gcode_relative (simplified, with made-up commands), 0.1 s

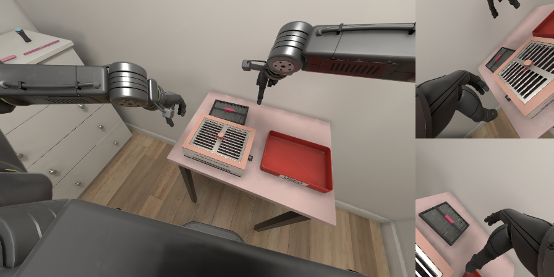R 565 -61 1007, 0 0 -100, 100 0 0, 81, tips 13 -11 103, 20 89 104, 5 90 105, -9 34 56, -18 33 50. L 427 188 966, -1 1 -100, -97 24 1, 40, tips 13 -13 105, 20 -64 106, 5 -65 105, -9 -34 56, -18 -33 50. Base. Camera 124 17 1326, 56 13 -82, 22 -98 0

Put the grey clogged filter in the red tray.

T2 G91 G1 X3.1 Y-20.0 Z-7.3 A0.1 B0.0 C-2.6 S30.6
T2 M100 (thumb) 0.0 -9.0 -1.0
T2 M100 (index) 0.0 5.3 -1.0
T2 M100 (middle) 0.0 5.1 -1.0
T2 M100 (ring) 0.1 0.3 -1.9
T2 M100 (little) -0.2 0.0 -1.0
